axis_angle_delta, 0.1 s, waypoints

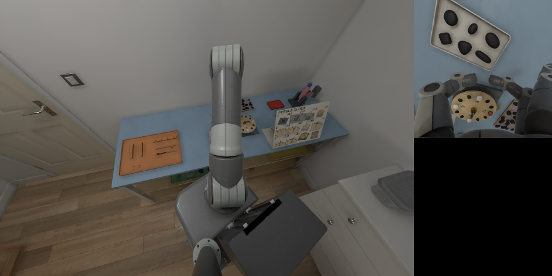R 479 -354 115, 1 -1 -100, 100 -9 1, 22, tips 0 -24 158, 30 122 159, 0 21 161, -30 125 157. Base. Head -34 57. Camera -1 118 939, 46 -31 -83, -56 -83 0

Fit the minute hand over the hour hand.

position: 1.3 7.4 -0.1; rotation: 0.24 0.46 0.86 0.9; gripper: 2.2; thumb: 0.0 0.0 0.0; index: 0.0 0.3 -0.3; middle: 0.0 0.0 0.0; ring: 0.0 0.0 0.0
base: 0.0 0.0 0.0
head: 0.1 0.0
